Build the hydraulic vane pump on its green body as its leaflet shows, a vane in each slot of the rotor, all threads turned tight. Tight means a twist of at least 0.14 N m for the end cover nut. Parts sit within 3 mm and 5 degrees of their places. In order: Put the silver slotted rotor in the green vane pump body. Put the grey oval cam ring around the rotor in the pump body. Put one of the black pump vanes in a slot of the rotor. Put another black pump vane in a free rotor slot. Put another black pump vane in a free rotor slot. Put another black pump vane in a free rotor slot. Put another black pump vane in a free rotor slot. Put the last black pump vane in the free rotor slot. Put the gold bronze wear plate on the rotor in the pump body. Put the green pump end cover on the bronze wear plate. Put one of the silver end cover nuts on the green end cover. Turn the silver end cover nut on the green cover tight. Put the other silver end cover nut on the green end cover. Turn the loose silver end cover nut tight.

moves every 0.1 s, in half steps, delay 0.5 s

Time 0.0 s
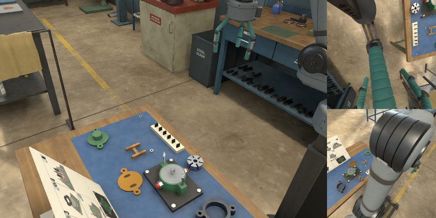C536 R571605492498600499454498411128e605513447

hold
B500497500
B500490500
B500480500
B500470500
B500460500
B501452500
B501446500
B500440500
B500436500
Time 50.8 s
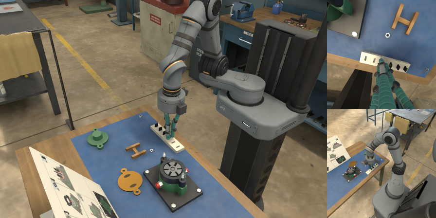C536 R508673443500600500401500489009e535556474

R500480500
R500456492496504501500
R497430476489508506500
R496416450478514511500
R493416418466522515500
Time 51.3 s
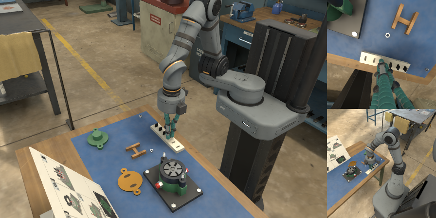C536 R509673443500600500401500489007e535556475

R490424392464528514500
R489438378469532508500
R490456373483534497500
R492474373501536485500e458522394
R492492381518534480500
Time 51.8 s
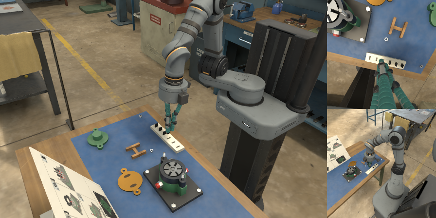C536 R508657436493599488400493497007e544551484

R496514399530530477500
R497530425529522480500
R497542454522514487500
R498538480511506494500
R499528494
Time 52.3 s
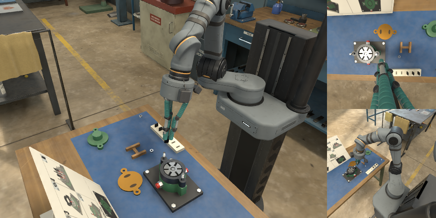C536 R505644403488597480405495529007e538555464

R500516500
R500506502500500500500
hold
hold
hold
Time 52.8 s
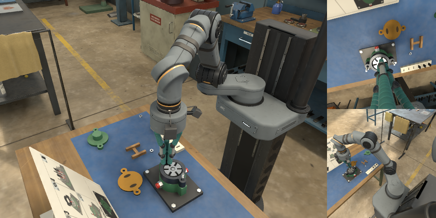C536 R505652388500600500410500543007e530564440

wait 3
R500502500500502500500
R500504498502508500500
R500506498502508500500
R498508498
R500510500
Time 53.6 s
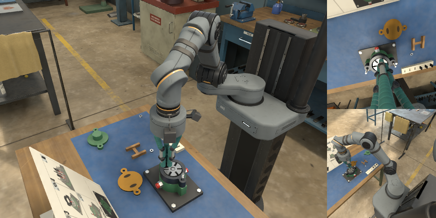C536 R505653389500600500410500543007e530564440

R500510502
R500510500
R500510500
R500512500
R500510500
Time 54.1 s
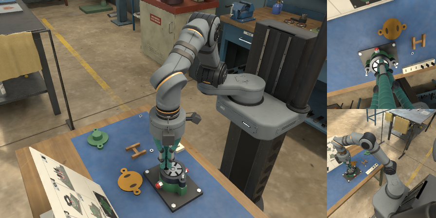C536 R504655388500600501411500547007e530565438

R500510500
R500510500
R500508500
hold
hold
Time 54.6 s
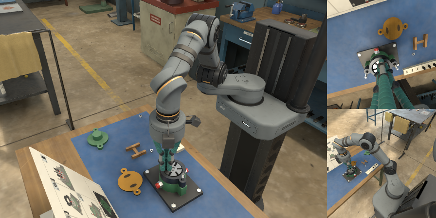C536 R504658388500600501411500547007e529566438

R500500500500500500512
hold
hold
hold
hold
hold
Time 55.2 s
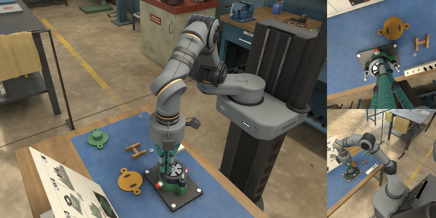C536 R504659388500600501411500546007e529566438

R498500502
R498486502
R500466508500498502500
R503444532497490505500
R505434564495482507500
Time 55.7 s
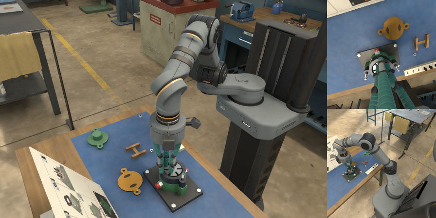C536 R505659388500600501411500546019e529566438

R506446597494476511500
R507470613495470513500
R508492619495468515500
R507504621495468515500
R505516622497468517500
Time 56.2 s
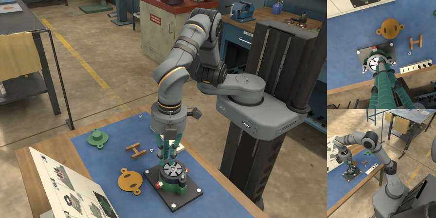C536 R505649395497600499408498540019e533560447

R504526618497468517500
R503534605499472515500
R501540594500476512500
R498542570500480510500
R496542548502486508500
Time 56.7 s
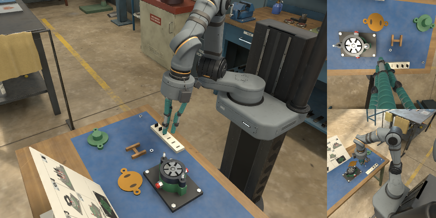C536 R506646427483598490402484513019e545551481

R495534526
R496524509500498502500e495508495
R496512503
hold
hold
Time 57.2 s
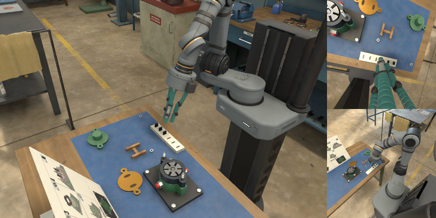C536 R506657449474595483404473492019e553550497

hold
hold
hold
R498508498506500491500
R494520499514500481500
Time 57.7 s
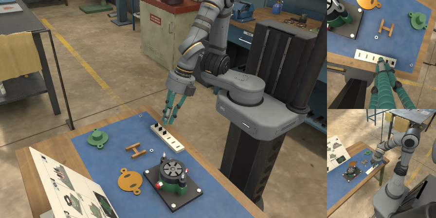C536 R506660450474595483404472491019e553551497

R491532496519500472500
R493540495520500467500
R495540497517500474500
R496536499511500483500
R498526500
R500518500
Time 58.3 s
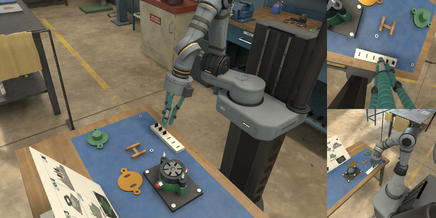C536 R505663450483598490402482489019e545552488

hold
hold
hold
R500500502
R500500502500500500480
